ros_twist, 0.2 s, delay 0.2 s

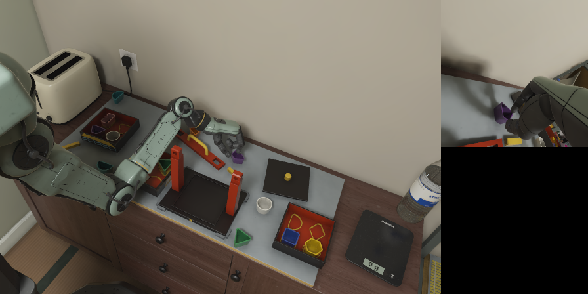R 654 -234 869, -8 -41 -91, 62 -74 28, 8, tips 19 37 149, 21 75 150, 8 52 89, -13 48 79. Base. Camera -177 -501 1798, 64 25 -72, 42 -90 7

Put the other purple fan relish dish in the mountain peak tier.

twist: {linear: {x: 0.001, y: -0.001, z: -0.040}, angular: {x: -0.02, y: 0.01, z: 0.00}}
gripper: {position: 0.000}
thumb: {thumb_x: 0.000, thumb_y: 0.015, thumb_z: 0.000}
index: {index_x: 0.005, index_y: -0.019, index_z: 0.001}
middle: {middle_x: 0.000, middle_y: 0.000, middle_z: 0.000}
ring: {ring_x: 0.000, ring_y: 0.000, ring_z: 0.000}
cmd_vel: {linear: {x: 0.000, y: 0.000}, angular: {z: 0.00}}
